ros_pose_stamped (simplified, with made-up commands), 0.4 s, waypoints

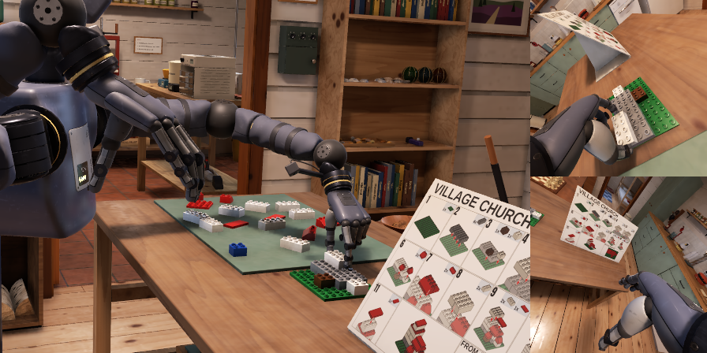R 330 -500 1109, 0 0 -100, 100 0 0, 96, tips 15 -12 123, 21 106 124, 4 106 125, -13 107 122, -28 104 102. L 630 127 845, -3 -1 -100, -44 90 1, 38, tips 16 -12 124, 18 -85 125, 7 -45 63, -10 -42 56, -22 -42 51. Base. Camera 485 -1348 1295, -1 98 -19, 100 2 5
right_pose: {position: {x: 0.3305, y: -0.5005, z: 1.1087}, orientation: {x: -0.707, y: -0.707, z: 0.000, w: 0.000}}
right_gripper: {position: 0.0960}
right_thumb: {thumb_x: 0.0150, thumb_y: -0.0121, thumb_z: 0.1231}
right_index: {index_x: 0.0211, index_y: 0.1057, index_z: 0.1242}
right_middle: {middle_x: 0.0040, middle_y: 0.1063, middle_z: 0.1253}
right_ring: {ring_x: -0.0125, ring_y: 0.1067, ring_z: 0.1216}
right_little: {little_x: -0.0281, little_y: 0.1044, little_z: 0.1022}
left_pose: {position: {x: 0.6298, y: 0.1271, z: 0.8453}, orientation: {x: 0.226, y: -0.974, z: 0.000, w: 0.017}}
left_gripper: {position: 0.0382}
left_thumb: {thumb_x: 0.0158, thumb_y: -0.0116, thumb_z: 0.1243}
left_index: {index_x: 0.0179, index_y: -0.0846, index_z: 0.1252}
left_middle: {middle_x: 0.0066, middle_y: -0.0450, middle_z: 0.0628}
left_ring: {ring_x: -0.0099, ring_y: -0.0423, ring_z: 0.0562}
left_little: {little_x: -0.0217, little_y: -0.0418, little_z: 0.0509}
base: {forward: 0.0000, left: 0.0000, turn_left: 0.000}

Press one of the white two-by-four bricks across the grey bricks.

right_pose: {position: {x: 0.3305, y: -0.5005, z: 1.1085}, orientation: {x: -0.707, y: -0.707, z: 0.000, w: 0.000}}
left_pose: {position: {x: 0.6304, y: 0.1318, z: 0.8610}, orientation: {x: 0.235, y: -0.972, z: 0.002, w: 0.010}}
left_gripper: {position: 0.0471}
left_thumb: {thumb_x: 0.0128, thumb_y: -0.0014, thumb_z: 0.1238}
left_index: {index_x: 0.0214, index_y: -0.0943, index_z: 0.1257}
left_middle: {middle_x: 0.0067, middle_y: -0.0445, middle_z: 0.0653}
left_ring: {ring_x: -0.0099, ring_y: -0.0425, ring_z: 0.0576}
left_little: {little_x: -0.0215, little_y: -0.0408, little_z: 0.0528}
base: {forward: -0.0001, left: 0.0000, turn_left: 0.000}
